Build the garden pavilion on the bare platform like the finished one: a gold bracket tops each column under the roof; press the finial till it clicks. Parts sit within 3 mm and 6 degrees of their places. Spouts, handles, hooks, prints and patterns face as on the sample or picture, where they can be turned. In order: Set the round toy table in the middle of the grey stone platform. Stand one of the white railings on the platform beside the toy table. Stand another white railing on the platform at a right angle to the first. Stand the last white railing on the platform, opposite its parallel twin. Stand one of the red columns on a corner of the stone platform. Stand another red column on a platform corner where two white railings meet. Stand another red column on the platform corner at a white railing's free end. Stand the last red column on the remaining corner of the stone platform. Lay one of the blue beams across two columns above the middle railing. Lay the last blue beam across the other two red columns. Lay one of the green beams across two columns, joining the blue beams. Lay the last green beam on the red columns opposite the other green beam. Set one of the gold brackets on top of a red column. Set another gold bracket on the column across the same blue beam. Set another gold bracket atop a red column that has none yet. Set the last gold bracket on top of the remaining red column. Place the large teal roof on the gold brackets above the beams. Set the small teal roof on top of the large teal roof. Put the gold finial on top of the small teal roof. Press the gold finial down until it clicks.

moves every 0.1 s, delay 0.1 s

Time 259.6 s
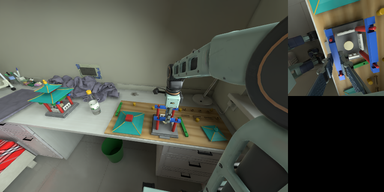C537 R535607340501600500514500599030e537503260

R500497500
R500486500
R501473501500499500500
R503465501500496500500
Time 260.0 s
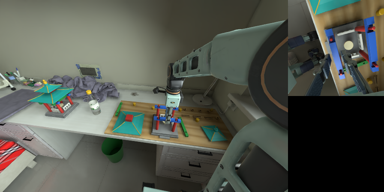C537 R535605340501600500514500599034e537503258

R506466502500492500500
R509477503500487500500
R512490504499483500500
R513501504499481500500
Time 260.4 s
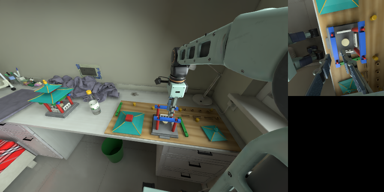C537 R538591342500600501499499600034e538503256

R513506505500481500500
R513508504500481500500
R514508504500481500500
R513508504500481500500
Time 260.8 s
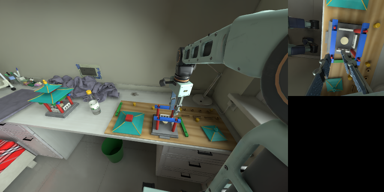C537 R543593343500600500473500596034e538503258

R513508504500481500500
R514508504500481500500
R514507504500481500500
R513507504500481500500
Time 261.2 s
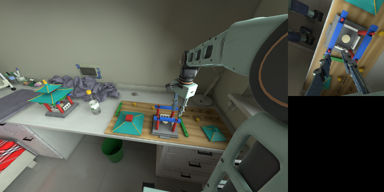C537 R549596345500600500447500585034e539503261

R513507505500481500500
R513508505500480500500
R514510504500480500500
R513516503500481500500
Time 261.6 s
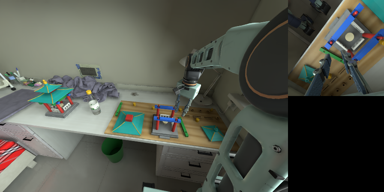C537 R555600347500600500424500565034e539504265

R513523504500482500500
R513528504500481500500
R513530504500481500500
R513530504500481500500
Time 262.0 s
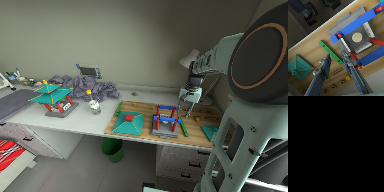C537 R561609349500600500409500541034e540505270

R513529504500481500500
R513529504501481500500e502507519
R511527503501483500500
R508524502500487500500
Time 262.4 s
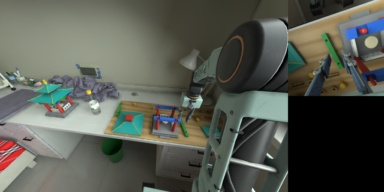C537 R566622351500600500401500514034e541508279

R506520502500492500500
R503511501501496500500
R501503500
hold
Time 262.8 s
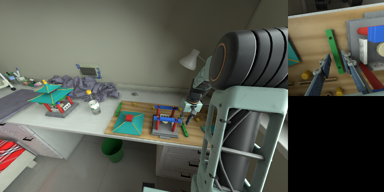C537 R569630351500600500400500500034e543511284

hold
R500508500
R501516499
R501517499
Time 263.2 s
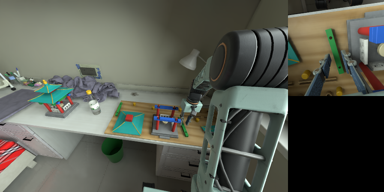C537 R569631351500600501400500500034e543511285

R501514499
R500507500500499500500
hold
hold
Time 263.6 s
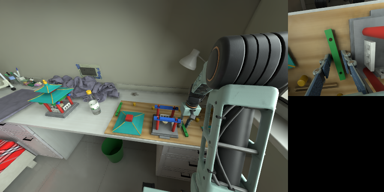C537 R570637351500600500400500499034e543512288

R500500501500500500467
hold
hold
hold
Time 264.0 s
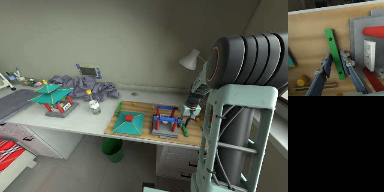C537 R570637351500600500400500499022e543513288

hold
hold
R500498500
R500488500
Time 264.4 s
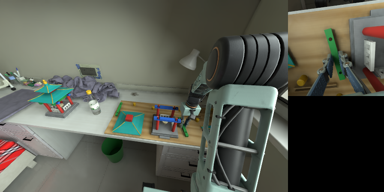C537 R570637351500600500400500499017e543512288

R500475500
R500461500
R500452500
R500447500
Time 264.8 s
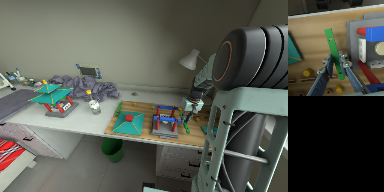C537 R569622351500600501400500499017e542509280

R500446500
R500447500
R499449500499501500500
R491455501499502500500
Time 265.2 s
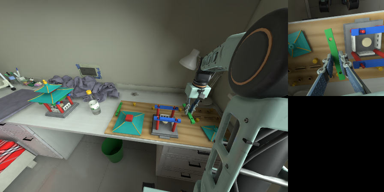C537 R569598351500600500400500500017e542506271

R481464501500504500500
R470479501500506500500
R463493501500508500500
R464511501499508500500
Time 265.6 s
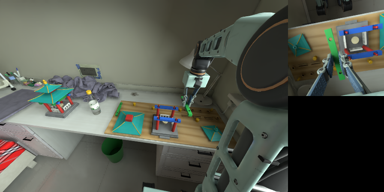C537 R558588351500600501400500508017e540504266

R472524501499506500500
R484527501500503501500
R494523500
R499513500
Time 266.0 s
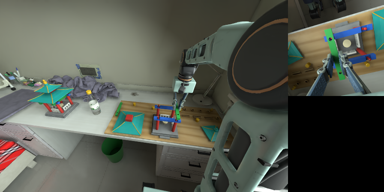C537 R550598352500600500401500514017e538505268

hold
hold
hold
R500504500
R500508501
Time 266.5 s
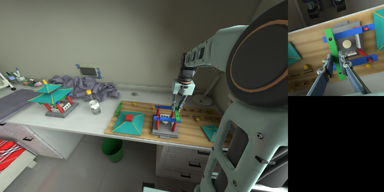C537 R550599352500600500401500514017e538505268

R500508501
R501505500
R502503499
R502503500499500499500
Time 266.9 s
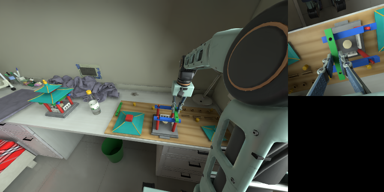C537 R550602352500600500401500514017e538505270

R499502501498500493500
R497502501498500490500
R497502500500500498500
R499502499501500509500
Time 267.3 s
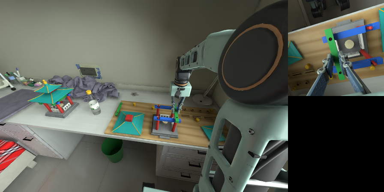C537 R550603352508600498401508514017e537506271

R502502498502500515500
R503502499502500513500
R503503499500500502500
R501504501498500492500
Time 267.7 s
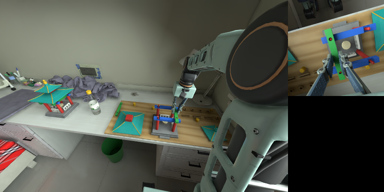C537 R550604352492600501401491514017e539505270

R498505503498500487500
R497504504498500489500
R497503502499500497500
R499502498500500506500
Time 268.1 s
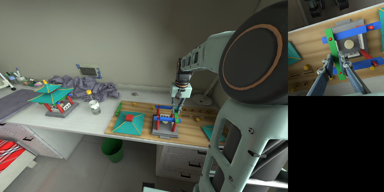C537 R550605352506600499401506514017e538506271

R501502496501500511500
R502502497501500511500
R502502499500500503500
R502502502499500493500
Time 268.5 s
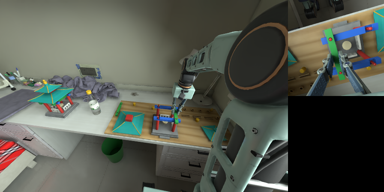C537 R550605351494600501401494514017e539505270

R500502504498500488500
R498502504498500489500
R497502501499500498500
R498502499500500507500
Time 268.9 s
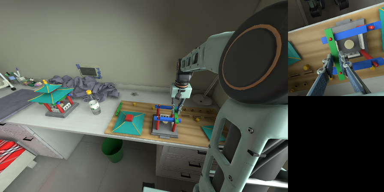C537 R550605352506600499401506514017e538506271

R500503497501500511500
R502503496501500510500
R502502498499500502500
R501503502498500494500
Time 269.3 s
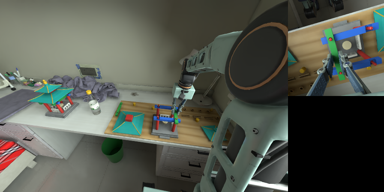C537 R550605352494600502401494514017e539505270

R500505502498499493500
R499507501
R499506500
hold
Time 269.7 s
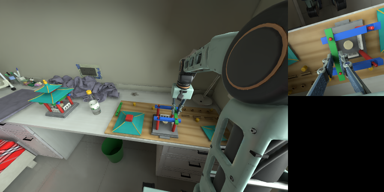C537 R550606352500600501401500513018e539505271

hold
R499502499501500500500
R499499498502500499500
R500498498
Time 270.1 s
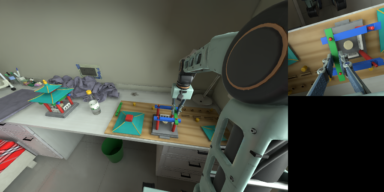C537 R550606351500600502401500514017e539505269

R500498499
R500499499500500496500
R499499500499500494500
R498499502499500499500
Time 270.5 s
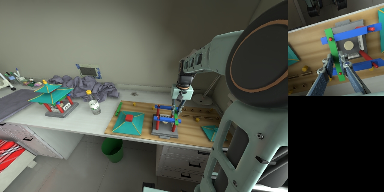C537 R550606351504600501401504514017e538505269

R499500503500500505500
R502500504501500509500
R503501504501500508500
R503501501500500502500
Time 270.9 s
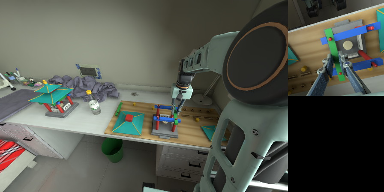C537 R550606352497600501401496513017e539505271

R501501498499500495500
R499501496498500491500
R497501496498500492500
R497501499498500498500
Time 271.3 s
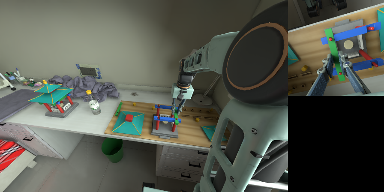C537 R550606352504600500401504513017e538505270

R499501502499500505500
R501501504500500509500
R503502504500500509500
R502504502496500503500
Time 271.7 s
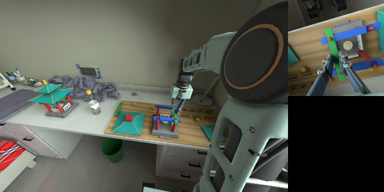C537 R549606352498600500401498513017e539506271

R500506500491500497500
R499505499492500496500
hold
hold
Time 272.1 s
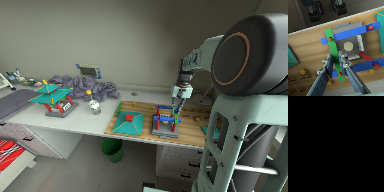C537 R550607352499600492401500514017e539507276

hold
R500504499501500500500
R500505499502500500500
R499505499
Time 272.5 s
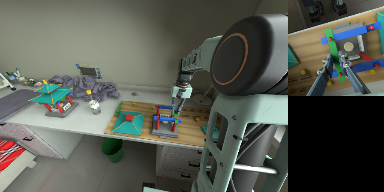C537 R550607352499600493401500514017e538507276

R499506500
R500503500
R500501500500500500516
R500500500
hold
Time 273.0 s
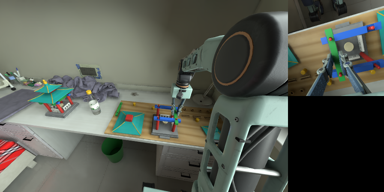C537 R550607352499600493401500514022e538507276

hold
R500498501
R500487501
R499475501
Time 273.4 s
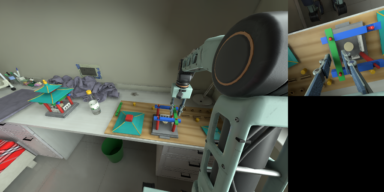C537 R550605352499600493401500514034e538507275

R493467502
R486466505501500500500
R476475510502499499500
R468486514502499499500
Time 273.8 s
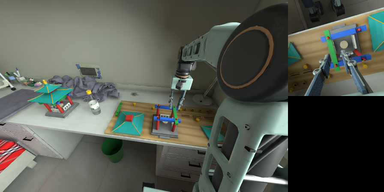C537 R546593354499600495401500514034e538506272

R460500518503499500500
R455510519504499500500
R454514519504499500500
R453514520504499500500e483507515
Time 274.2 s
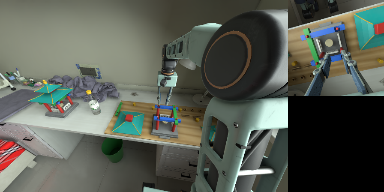C537 R528593361500600499401500512034e534507275

R452515521504499500500
R452516520504499500500
R455518519504499500500
R456519519504499500500
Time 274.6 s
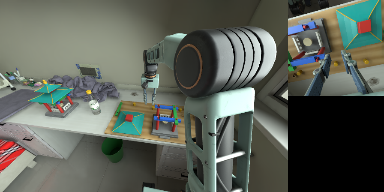C537 R507600370501600505401500510034e527511283

R455520519504499501500
R455520518504499501500
R455520519504499500500
R455520519504499500500
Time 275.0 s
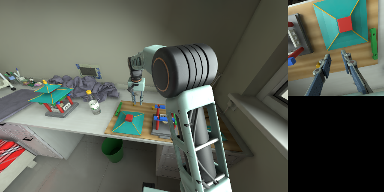C537 R485609379501599510400500509034e516519293

R454521520504499500500
R455520519505499500500
R455520519505499500500
R455520519504499500500
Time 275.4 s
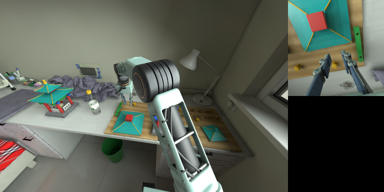C537 R468617386501599515400500508034e507526299

R459521518504499500500
R464521515
R474519511503499501500
R486516507
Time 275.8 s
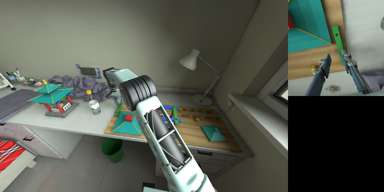C537 R450626393502598519400501507034e496540307

R494509503
hold
hold
hold
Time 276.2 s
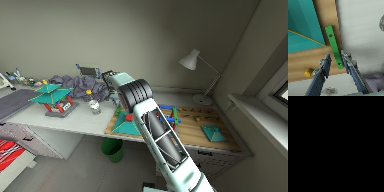C537 R448630395501598521400500506034e494544308

hold
R499508498500501500500
R498515497
R499517497
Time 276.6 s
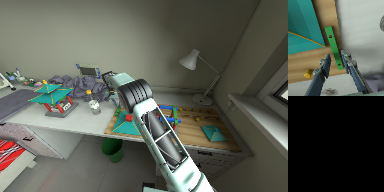C537 R447633394501598521400500507034e493545308

R500513499
R500508500
R500503500
hold
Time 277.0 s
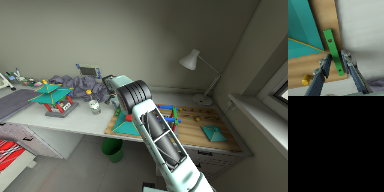C537 R447637394501598521400500507034e493545308

R500499500500500500467
R500500500
hold
hold
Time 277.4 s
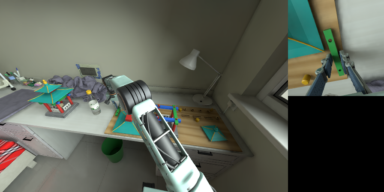C537 R447636394501598521400500507018e493545308

hold
hold
R500498500
R500487500
R501475500
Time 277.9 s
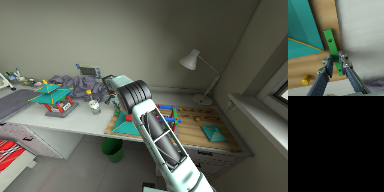C537 R447636394501598521400500507018e493545308

R507466496
R515463492500501500500
R528466486
R538472481500501499500
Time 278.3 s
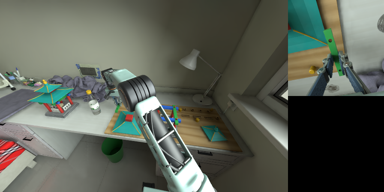C537 R451623392501598521400499508018e496538305

R543474478
R544474477499501500500
R546475477499502500500
R545475477499502499500
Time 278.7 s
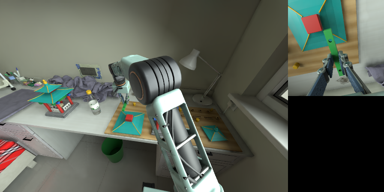C537 R471610382501598522400499509018e511518290

R544475477
R544475477499501499500
R545474477
R545474477499502500500
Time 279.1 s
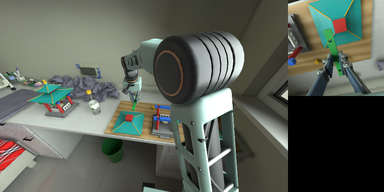C537 R488600373502598522401499511018e520511280

R545474478
R544476478499501499500
R542483478499501499500
R540492480
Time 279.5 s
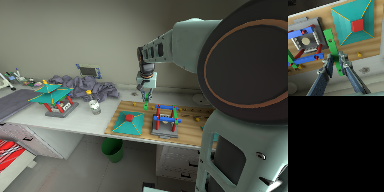C537 R510589362502598521401499513018e533504263

R534509483
R526523487500501499500
R515527493
R506523497
